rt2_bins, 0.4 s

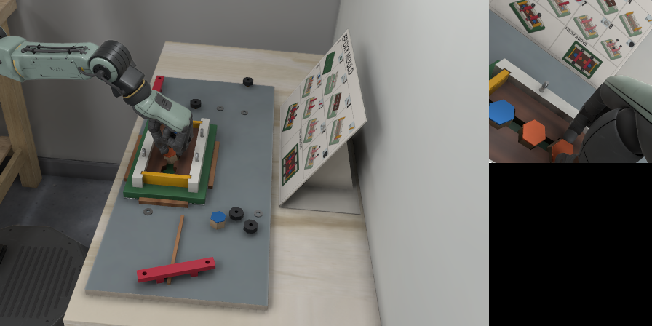R 561 -122 78, 0 0 -100, 100 -9 0, 7, tips 19 37 148, 21 72 149, 9 54 76, -13 52 68. Base. Camera 681 -1146 892, 4 77 -64, 100 0 7

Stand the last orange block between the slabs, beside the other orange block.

0 128 128 128 128 128 128 232 128 125 128 128 131 128 128 128 128 128 128 128 128 128 128
